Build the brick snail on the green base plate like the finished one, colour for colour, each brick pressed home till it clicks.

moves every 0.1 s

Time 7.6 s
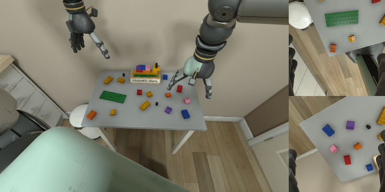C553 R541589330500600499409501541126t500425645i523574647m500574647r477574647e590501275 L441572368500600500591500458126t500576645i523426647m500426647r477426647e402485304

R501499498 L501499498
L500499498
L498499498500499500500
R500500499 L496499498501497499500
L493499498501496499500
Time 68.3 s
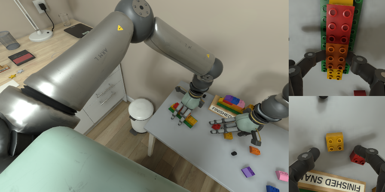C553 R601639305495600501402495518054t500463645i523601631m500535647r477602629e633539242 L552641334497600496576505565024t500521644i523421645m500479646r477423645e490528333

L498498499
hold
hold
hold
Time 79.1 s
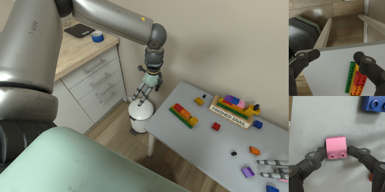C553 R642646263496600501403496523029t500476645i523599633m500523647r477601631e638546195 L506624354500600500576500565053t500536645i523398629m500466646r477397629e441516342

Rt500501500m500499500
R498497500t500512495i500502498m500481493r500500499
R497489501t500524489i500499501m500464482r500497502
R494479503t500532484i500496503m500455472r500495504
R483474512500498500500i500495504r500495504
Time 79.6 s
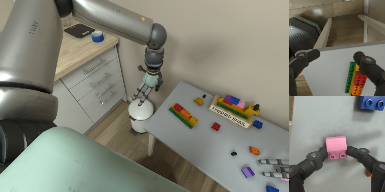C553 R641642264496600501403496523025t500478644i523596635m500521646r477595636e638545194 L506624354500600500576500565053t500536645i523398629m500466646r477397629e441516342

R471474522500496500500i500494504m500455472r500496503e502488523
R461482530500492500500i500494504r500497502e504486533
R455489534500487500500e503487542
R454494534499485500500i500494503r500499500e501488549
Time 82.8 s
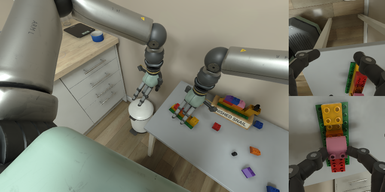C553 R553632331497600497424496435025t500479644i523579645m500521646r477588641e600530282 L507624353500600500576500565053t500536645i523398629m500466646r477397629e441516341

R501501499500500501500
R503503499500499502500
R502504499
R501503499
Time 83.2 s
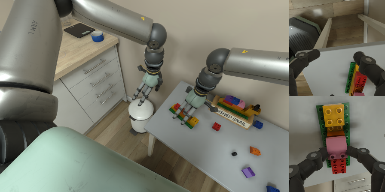C553 R554633331495600497425494434025t500479644i523579645m500521646r477588641e601531281 L507624353500600500576500565053t500536645i523398629m500466646r477397629e441516341

R500502499
hold
R499501499
hold
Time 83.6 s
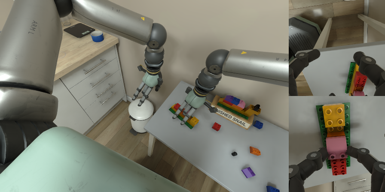C553 R554634331495600497425494434025t500479644i523579645m500521646r477588641e601532282 L507624353500600500576500565053t500536645i523398629m500466646r477397629e441516341

R500504498
R500506498
R501508498
R501509498
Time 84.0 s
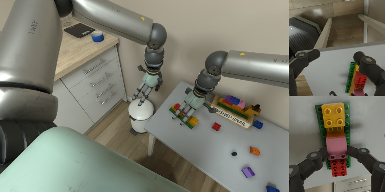C553 R554636332495600497425495434025t500479644i523579645m500521645r477588641e601533282 L507624353500600500576500565053t500536645i523398629m500466646r477397629e442516342

R500508498
R500507498
R500502498
R500498498
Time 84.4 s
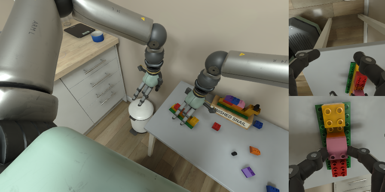C553 R554636332495600497425495434025t500479644i523579645m500521645r477588641e601533282 L507624353500600500576500565053t500536645i523398629m500466646r477397629e442516342

R500498498
hold
hold
hold
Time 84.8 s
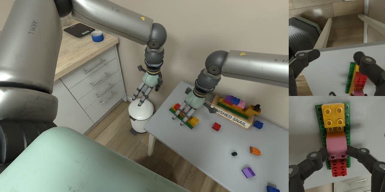C553 R554635331495600497425494434025t500479644i523579645m500521646r477588641e601532282 L507624353500600500576500565053t500536645i523398629m500466646r477397629e441516341

hold
R500498499t500524490i500499500m500464482
Rt500508497m500487496
R500498499t500499500i500501500m500500501r500501500
R500498499i500501500m500500499
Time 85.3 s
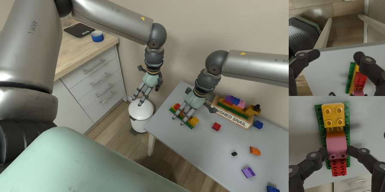C553 R554635331495600497425494434027t500478644i523578645m500522646r477588641e601532282 L507624353500600500576500565053t500536645i523398629m500466646r477397629e441516341

R500496499m500500499
R501492499t500500499m500500499r500500501
R503485498t500498500m500501500r500499501
R508479498t500492500i500508496m500506500r500504497
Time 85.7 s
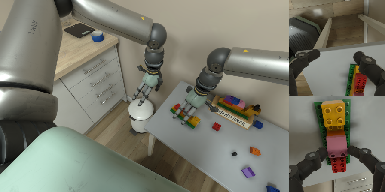C553 R554632331495600497425494434030t500476644i523579645m500524646r477589640e602530281 L507624353500600500576500565053t500536645i523398629m500466646r477397629e441516341

R524477496t500488500i500514492m500510500r500506495
R540478494500499501500t500489501i500517490m500510501r500512491e520486480
R551484492500498500500i500513491e523487476
R556488491500498500500i500510492m500503500r500508494e523491475
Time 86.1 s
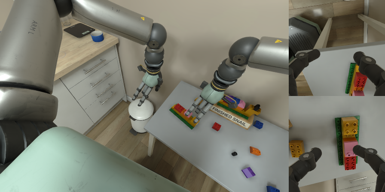C553 R570623329495600497426494433051t500466645i523595635m500534647r477596635e610524272 L507624353500600500576500565053t500536645i523398629m500466646r477397629e441516341

R557490491500498500500i500507494r500504496e521494476
R556491492500497499500r500504496e517494478
R556490492500497499500t500499500
R557490492500497500500r500503498
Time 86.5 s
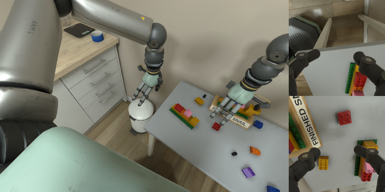C553 R595618326495600497429494430053t500464645i523602630m500535646r477598633e619521261 L507623353500600500576500565053t500536645i523398629m500466646r477397629e441516341

R556491492
R557490492500498499500r500504496
R555490492500497499500
R556490492500497499500e502497495
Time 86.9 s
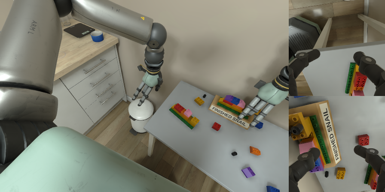C553 R620615323495600497431494427054t500464645i523602630m500535646r477601630e623520254 L506623353500600500576500565053t500536645i523398629m500466646r477397629e441516342

R556493492500497499500e500498498
R554499493500497499500e498503504
R542518494500498499500
R530536496500498499500
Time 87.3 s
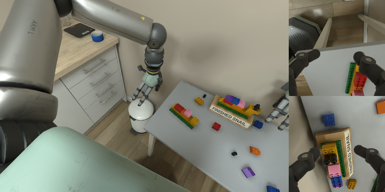C553 R643616321496600496434495425054t500464645i523602629m500535646r477602629e624522254 L506623353500600500576500565053t500536645i523398629m500466646r477397629e441516342

R516546497500498499500e504534509
R504545499e504535507
R499536498e502530506
R498524499e501520504
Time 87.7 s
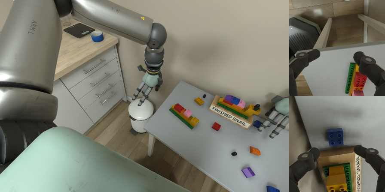C553 R647635320496600496436494423054t500464645i523602629m500535646r477602629e625535257 L506623353500600500576500565053t500536645i523398629m500466646r477397629e441516341

R499510499501500499500
hold
hold
hold
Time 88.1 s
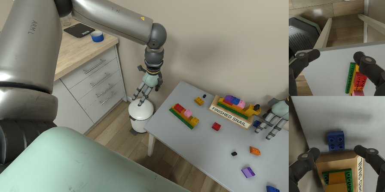C553 R647638320497600497436496423054t500464645i523602629m500535646r477602629e626537256 L506624353500600500576500565053t500536645i523398629m500466646r477397629e441516342

hold
hold
R498499499
R497499499
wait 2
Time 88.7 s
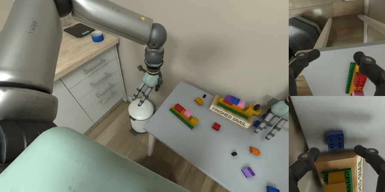C553 R647638320497600497436496423054t500464645i523602629m500535646r477602629e626537256 L506624353500600500576500565053t500536645i523398629m500466646r477397629e441516342

hold
R500505499t500503500m500497500
R500511499500499499500t500505500m500495500
R500514499
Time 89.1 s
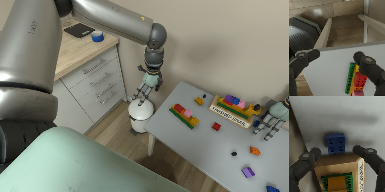C553 R647642320498600497437496423048t500466645i523602629m500532646r477602629e626539257 L506624353500600500576500565053t500536645i523398629m500466646r477397629e441516342

R500513499t500505500m500495500
R500511498t500505500m500495500e498514504
R499507499t500505500m500495500e499513503
R499503499t500505500m500495500
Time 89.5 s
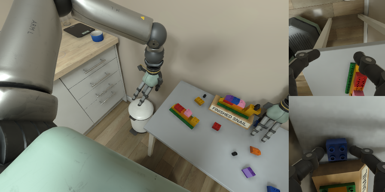C553 R647646320498600497437496423039t500471645i523602629m500527646r477602629e626543257 L506623353500600500576500565053t500536645i523398629m500466646r477397629e441516341

Rt500505500m500495500
Rt500505500m500495500
Rt500505500m500495500
Rt500505500m500495500
R499497499t500511496i500498502m500483494r500498502
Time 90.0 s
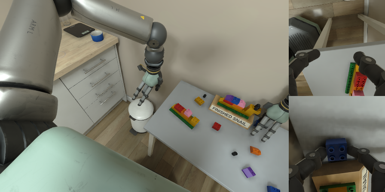C553 R647646320498600497437496423029t500476645i523602629m500522647r477602629e626543257 L506623353500600500576500565053t500536645i523398629m500466646r477397629e441516341

R499487499t500523490i500494505m500466483r500496504
R499474499t500532484m500454471r500494505
R498458499i500494505m500455472r500494505
R497446499500501500500t500531484i500494505m500454471r500494505e497470499
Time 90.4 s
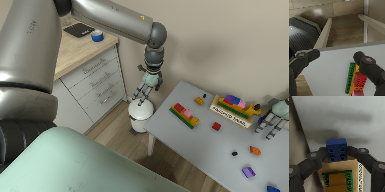C553 R647635320498600497437496423025t500478644i523597634m500521646r477597634e626537255 L506623353500600500576500565053t500536645i523398629m500466646r477397629e441516341

R491441500i500493505r500494505
R481445502500502500500i500494504r500493505
R463465505499503500500e493479502
R447485509499503500500i500495503e490481507
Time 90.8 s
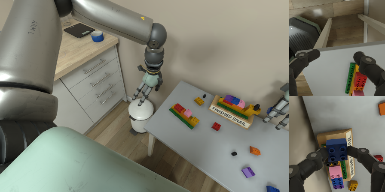C553 R639614322498600497434496425025t500479644i523589639m500521646r477590640e625524253 L506623353500600500576500565053t500536645i523398629m500466646r477397629e441516342

R440501510i500495503r500497502e490490511
R438507510500502500500i500495503r500496502e491499514
R439509510500503501500
R440509510500503501500
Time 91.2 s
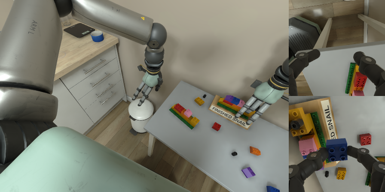C553 R613616326498600497431496427025t500479644i523584642m500521646r477585642e622522257 L507623353500600500576500565053t500536645i523398629m500466646r477397629e441516342

R438509510i500498501r500497502
R438509510500502500500t500530485r500496502
R438509510500503500500e478506528
R438508510500503501500e471497529
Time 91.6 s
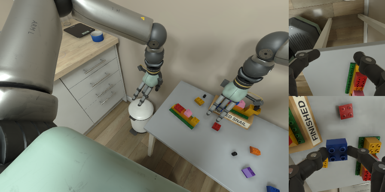C553 R585621331498600497429496430025t500479644i523583643m500521646r477581644e614525268 L507624353500600500576500565053t500536645i523398629m500466646r477397629e441516341

R439508510500502501500i500498501r500498500e468497529
R440509510500502500500e468505529
R443510509501502500500r500497501e469510527
R450512507
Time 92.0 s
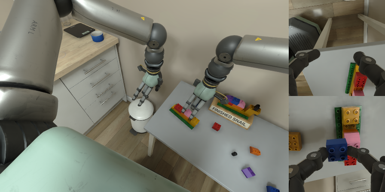C553 R559625335498600497426496433025t500479644i523581644m500521646r477579644e600525280 L507624353500600500576500565053t500536645i523398629m500466646r477397629e441516341

R465513505500501501500
R481513503
R493510500
R499507499
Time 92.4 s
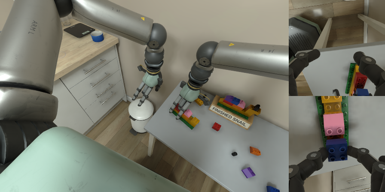C553 R548631337497600497426496433025t500479644i523581644m500521646r477577645e594530286 L507624353500600500576500565053t500536645i523398629m500466646r477397629e442516341

hold
hold
hold
R500499498
R500500498
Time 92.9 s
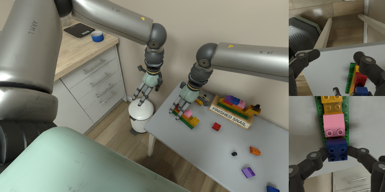C553 R548632337497600497426496433025t500479644i523581644m500521646r477577645e594531286 L507624353500600500576500565053t500536645i523398629m500466646r477397629e441516341

R502502497
R504505496500500501500
R504505496
R502503497
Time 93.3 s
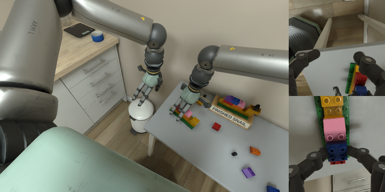C553 R549634336496600497426495433025t500479644i523581644m500521646r477577645e595532285 L507624353500600500576500565053t500536645i523398629m500466646r477397629e441516341

R501501498
R500501498
R500501498
R501501499
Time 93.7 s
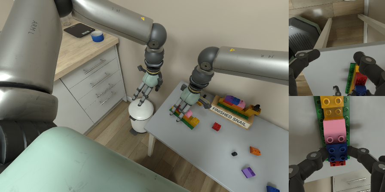C553 R549635336496600497426495433025t500479644i523581644m500521646r477577645e595532285 L507624353500600500576500565053t500536645i523398629m500466646r477397629e441516341

R501504499
R500506499
R500508498
R500510498
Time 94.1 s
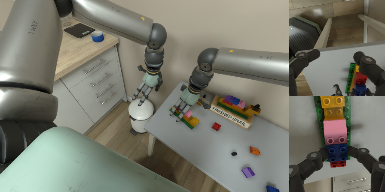C553 R550636336496600497426495433024t500479644i523581644m500521646r477577645e595533286 L507624353500600500576500565053t500536645i523398629m500466646r477397629e442516342

R500508498
R500507498
R500503498
R500499498
